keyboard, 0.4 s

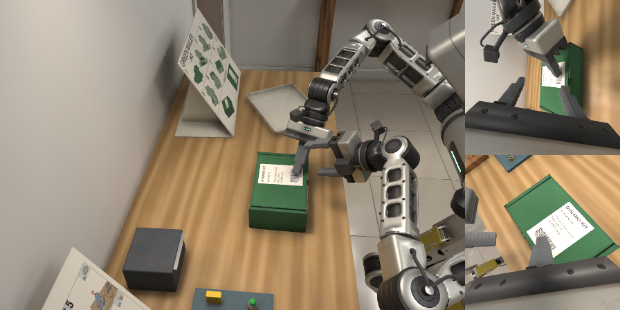R 144 736 813, -31 81 -50, -85 1 53, 0. L 180 662 766, -68 49 55, 45 87 -22, 70. Base. Camera 1688, -2 64 77, 100 3 0

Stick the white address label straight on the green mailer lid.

R> f8 L> r2 s1
